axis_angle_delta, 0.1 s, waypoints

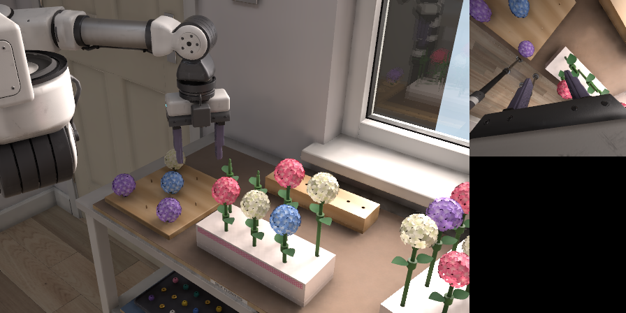R 562 105 959, 0 0 -100, 92 -40 0, 64. Base. Camera 120 -595 1408, 53 70 -48, 80 -60 0

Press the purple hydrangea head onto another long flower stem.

position: -3.4 6.6 -10.1; rotation: 0.71 0.69 -0.13 0.5
base: 0.0 0.0 0.0
